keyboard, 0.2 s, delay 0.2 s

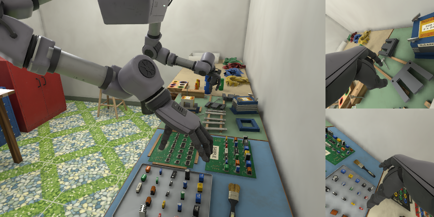R 49 317 467, 0 100 0, 97 0 -22, 96, tips 15 -12 123, 26 105 124, 5 106 125, -16 106 122, -40 102 103. L 310 430 1280, -9 99 7, -68 -1 -73, 25, tips 15 -19 125, 23 -74 125, 5 -44 75, -11 -40 66, -27 -38 60. Base. Camera 1316, -1 40 92, 100 2 0

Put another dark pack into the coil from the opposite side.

B 0 0 -0.1
